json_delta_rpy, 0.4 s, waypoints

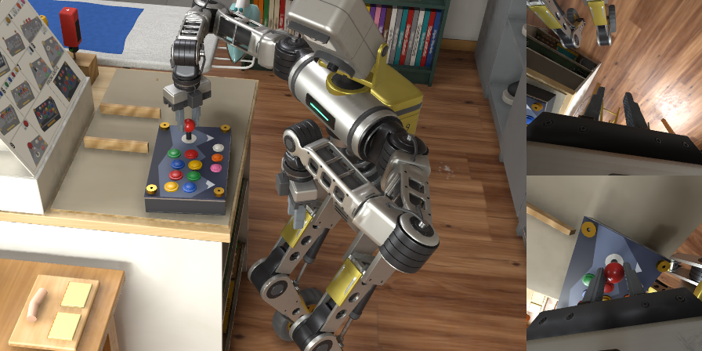R 317 -274 972, 0 0 -100, -99 -15 0, 33. L 279 179 1016, 0 0 -100, 29 96 0, 34. Base. Camera 919 1088 2071, -40 -65 -65, -87 49 4

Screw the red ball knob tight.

{"right": {"position": {"x": -0.1, "y": 0.0, "z": 0.0}, "rotation": {"roll": 0.0, "pitch": 0.0, "yaw": -28.8}, "grip": 0.39}, "left": {"position": {"x": 0.0, "y": 0.0, "z": 0.2}}}
